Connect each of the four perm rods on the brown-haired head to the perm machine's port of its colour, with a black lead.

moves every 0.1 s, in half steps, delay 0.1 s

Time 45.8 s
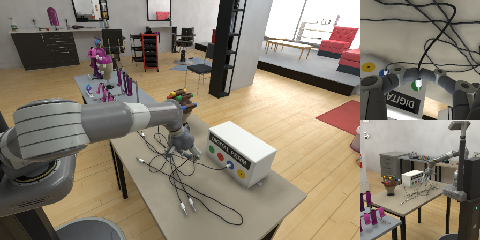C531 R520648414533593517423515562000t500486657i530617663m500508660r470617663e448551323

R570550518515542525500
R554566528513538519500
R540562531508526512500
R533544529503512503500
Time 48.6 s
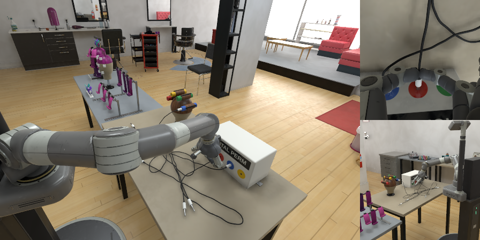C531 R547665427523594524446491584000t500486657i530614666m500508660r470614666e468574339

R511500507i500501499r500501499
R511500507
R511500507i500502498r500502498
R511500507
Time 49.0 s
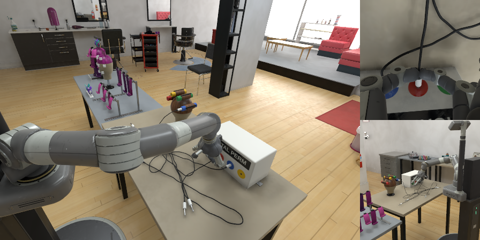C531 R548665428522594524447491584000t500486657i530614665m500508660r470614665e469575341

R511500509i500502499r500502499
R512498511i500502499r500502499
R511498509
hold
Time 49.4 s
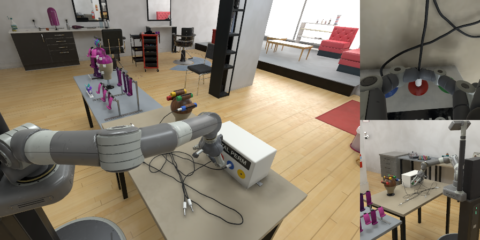C531 R549665429522594524447491584000t500486658i530617663m500508660r470617663e469575342

Rt500504498i500499500m500493496r500499501
hold
R506500504t500505497i500498501m500491495r500498501
R508500506501492497500t500506497i500498501r500499500
R511500507501484497500i500498502m500490495r500499500
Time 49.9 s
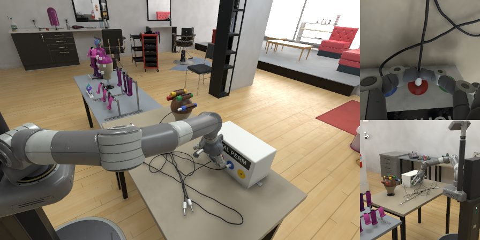C531 R550665429522594524447491584000t500485658i530615664m500508660r470616664e469575343

R513500508500480500500t500507496i500498502m500489494r500498501
R514498510500482500500
R512498511500488500500t500508496i500498502m500488493r500497502
R510498511
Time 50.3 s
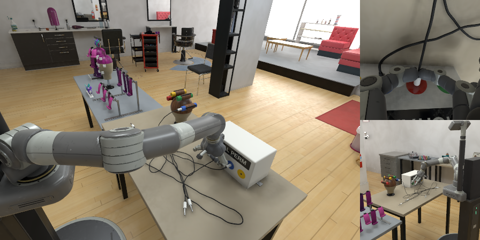C531 R551665430520594526438491578000t500485658i530614666m500508660r470614665e470577343

Rt500509495i500497502m500486492r500497502
Ri500499501r500497502
Rt500510494i500499500m500485491
Ri500499500m500484491r500498502
hold
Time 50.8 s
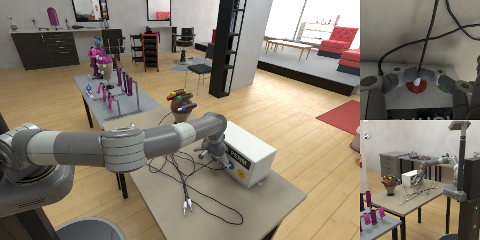C531 R552665430519595527436491576000t500485658i530612668m500508660r470610667e470578344

R504498505t500511494i500497502m500483490r500497502
R499500503
R496500501t500512493i500496502m500482488r500497502
R496500501t500513492i500497502m500481487r500498501
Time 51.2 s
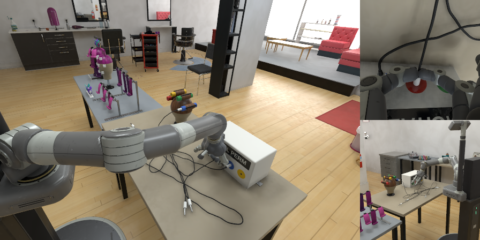C531 R552665430519594527435491576000t500485659i530609669m500507660r470607670e470577344

hold
Rt500514491i500498501m500480486r500498501
hold
Rt500515490i500497501m500479485r500498501
hold
Rt500510493i500505498m500486490r500504498
Rt500501498i500513492m500501497r500514491
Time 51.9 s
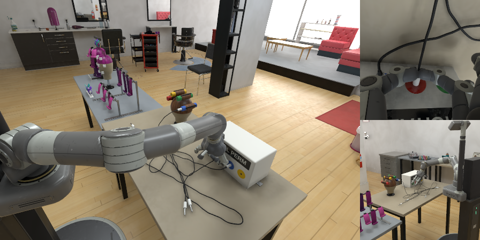C531 R551665430519594527435491576000t500485659i530603672m500507660r470604672e470577344

R500498500t500494499i500516489m500512500r500516489
Rt500493499i500515489m500514500r500515488
Rt500492500i500511491m500513501r500510492
Rt500496500m500505501
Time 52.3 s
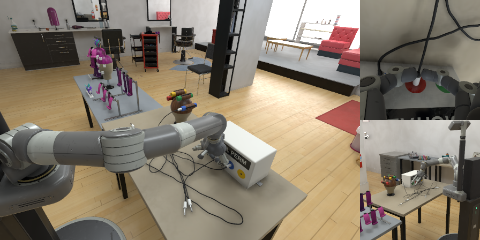C531 R551665430519594527435491575010t500482658i530619662m500515659r470619662e470577344

R502500499
hold
R497498499i500503497m500499500
R487478492i500503497e492490484
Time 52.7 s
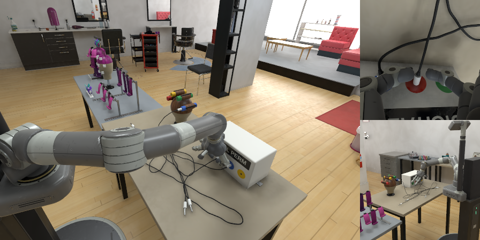C531 R552665430519594527435491575020t500478657i530620661m500520660r470625657e470577344

R476454485499498498500e481472470
R454440478495486493500i500503497e470448462
R435436478489472487500t500501500i500503497e460434457
R426442481485464480500i500503497e454430459
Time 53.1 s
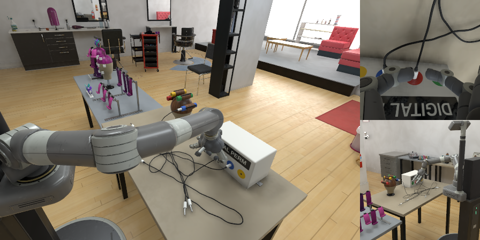C531 R546656427520594527431494573019t500477658i530619662m500520660r470625657e466571338

R423454486481460475500i500507494e452432464
R423466493481460475500
R426472500481462475500i500508493
R425482503478462478500i500503497
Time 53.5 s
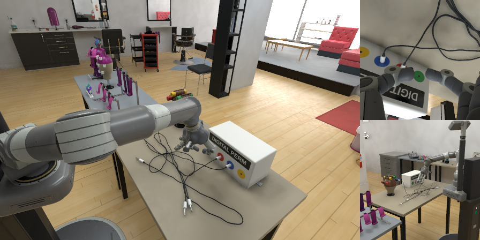C531 R530646424531593522415517549018t500478657i530622660m500520660r470625657e456556330

R424490505477460483500e465450504
R424496507477458489500e472462505
R424502507475458496500e481468511
R425506511479456505500
